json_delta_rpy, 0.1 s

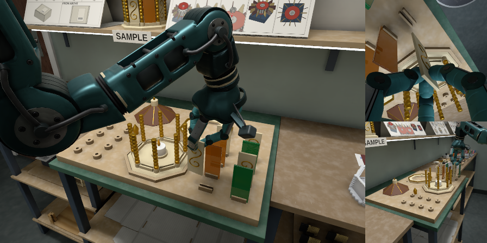R 268 -270 951, 17 32 -93, 0 95 32, 3, tips 0 -9 151, 11 6 152, -7 4 151. Base. Camera -156 -240 1242, 87 1 -49, 0 -100 -1

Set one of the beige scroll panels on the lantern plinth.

{"arm": {"position": {"x": 10.3, "y": 16.6, "z": 3.3}, "rotation": {"roll": 0.7, "pitch": 0.5, "yaw": -3.7}, "grip": 0.00}}
